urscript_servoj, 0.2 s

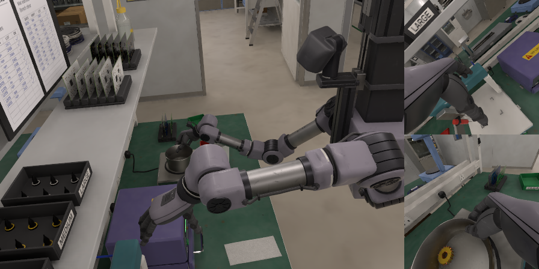R joints 41 10 72 -2 -66 78, 739 -377 156, 57 40 -72, 44 -89 -15, 0, tips 15 38 124, 21 54 125, 5 53 125, -11 49 121, -29 50 109. L joints -22 144 70 -24 48 165, 593 424 482, 0 0 -100, -100 0 0, 96, tips 15 12 123, 26 -105 124, 5 -106 125, -16 -106 122, -40 -102 103. Torso joints 565. Base. Camera 427 962 1083, 11 -84 -53, -99 -8 -9
servoj([0.7220, 0.1782, 1.2618, -0.0375, -1.1594, 1.3685]) # right
rq_move(254) # right
set_thumb([0.015, 0.038, 0.124]) # right
set_index([0.021, 0.054, 0.125]) # right
set_middle([0.005, 0.053, 0.125]) # right
set_ring([-0.011, 0.049, 0.121]) # right
set_little([-0.029, 0.050, 0.109]) # right
servoj([-0.3898, 2.5203, 1.2302, -0.4122, 0.8335, 2.8753]) # left
rq_move(0) # left
set_thumb([0.015, 0.012, 0.123]) # left
set_index([0.026, -0.105, 0.124]) # left
set_middle([0.005, -0.106, 0.125]) # left
set_ring([-0.016, -0.106, 0.122]) # left
set_little([-0.040, -0.102, 0.103]) # left
set_torso([0.565])
set_base([0.000, 0.000, 0.0000])

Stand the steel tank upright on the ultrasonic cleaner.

servoj([0.7210, 0.1786, 1.2619, -0.0357, -1.1587, 1.3694]) # right
rq_move(252) # right
set_thumb([0.015, 0.039, 0.123]) # right
set_index([0.021, 0.055, 0.125]) # right
set_middle([0.005, 0.055, 0.125]) # right
set_ring([-0.011, 0.051, 0.121]) # right
set_little([-0.029, 0.052, 0.110]) # right
set_base([0.000, 0.000, 0.0001])
